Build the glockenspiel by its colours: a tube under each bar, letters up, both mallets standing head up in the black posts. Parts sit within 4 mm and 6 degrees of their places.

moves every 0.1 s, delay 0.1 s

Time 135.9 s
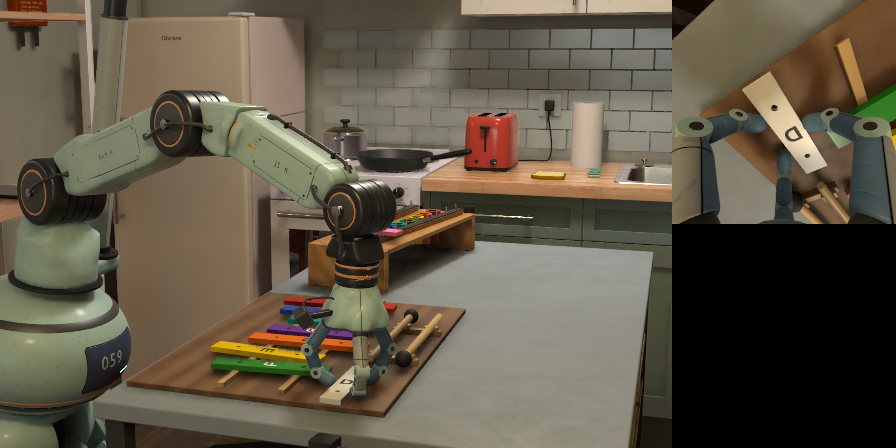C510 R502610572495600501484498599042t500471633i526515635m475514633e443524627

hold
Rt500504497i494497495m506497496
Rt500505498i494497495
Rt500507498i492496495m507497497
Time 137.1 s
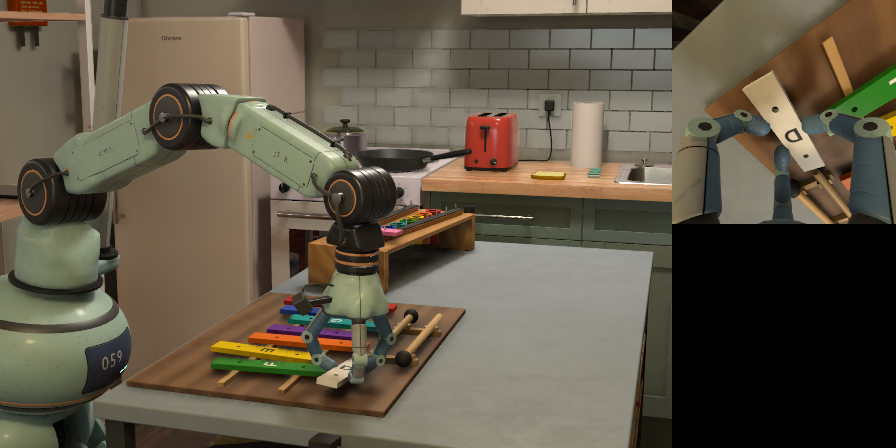C510 R502603576495600501490498600035t500475632i525515633m479509631e441515631

R501477547500517499500
R500481551500517500500
R500484551500516500500
R501486551501516500500i493494497m505503498
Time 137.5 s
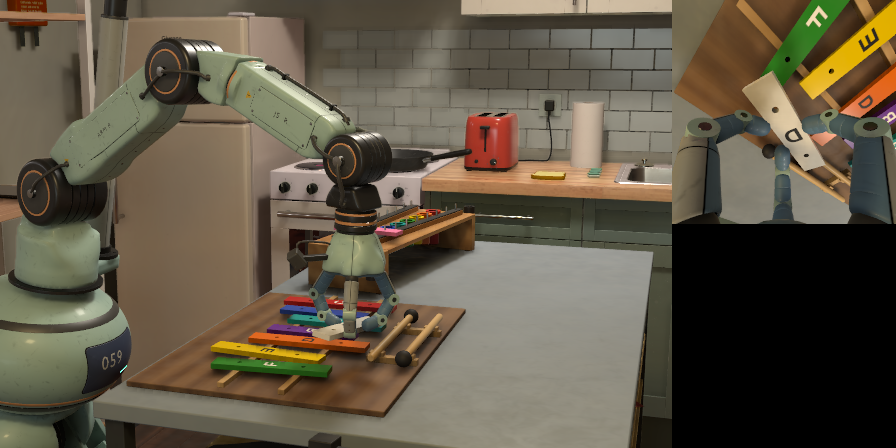C510 R502594596497600502515499599035t500475632i525515633m480509631e437499644

R500487552501517500500
R500489552500517500500
R500489553500517500500
R501490553500517500500
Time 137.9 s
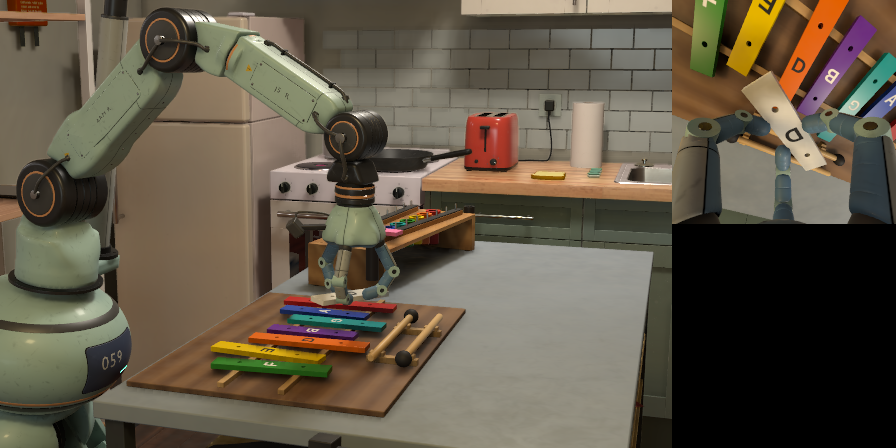C510 R503588622498600502542499591035t500475632i526515633m480510631e433489655

R501490553500517500500
R501491553501516500500
R500492553501516500500
R500492553500517500500
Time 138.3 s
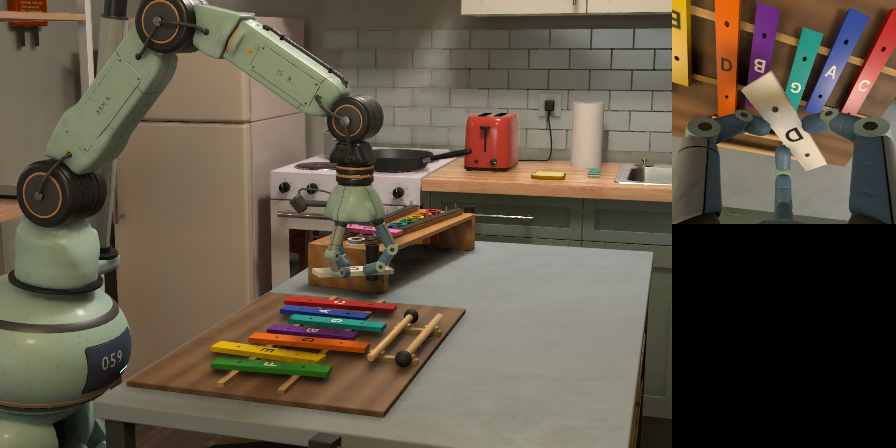C510 R503584642499600502561499579035t500475632i526515633m480510631e430483666

R500493553500517500500
R500494553500517500500
R501494553500517500500
R500494553500517500500
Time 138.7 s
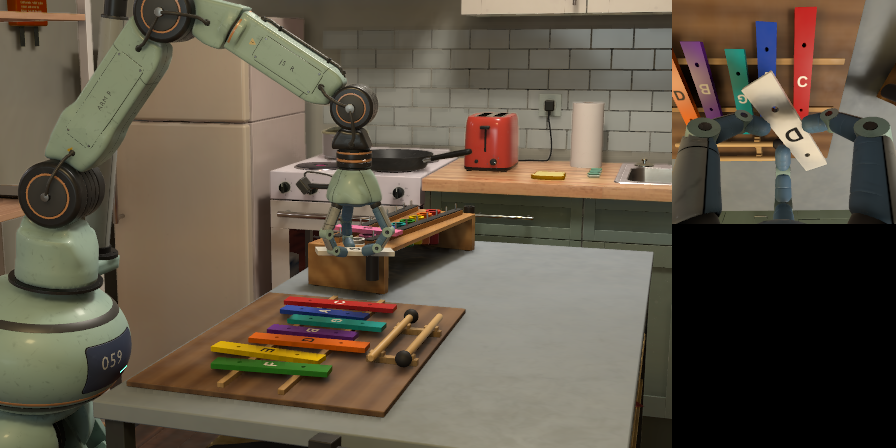C510 R503582666500600501579500561035t500475632i526515633m480510631e427480674

R500494553501517500500
R500495554501517500500
R500495554500517500500
R501496553500517500500
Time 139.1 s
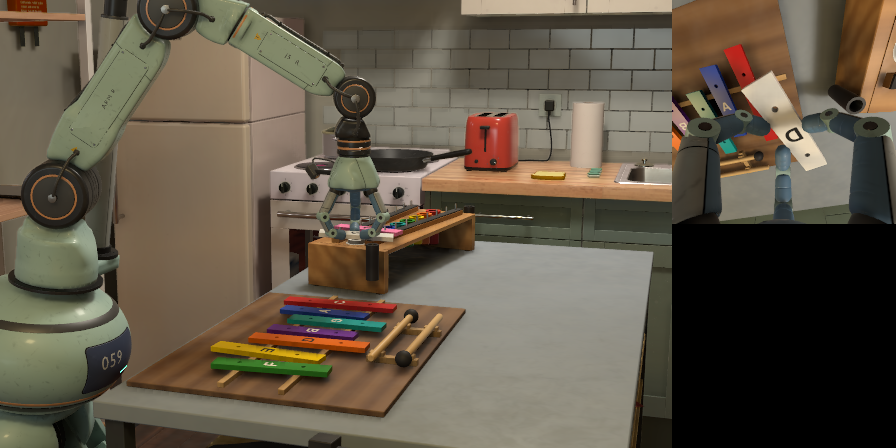C510 R503579692500600500593500536035t500475632i526515633m480510631e427479682

R501497553500517500500i491495496m504499498
R500499554500517500500
R500500554500516500500
R500501548501515500500
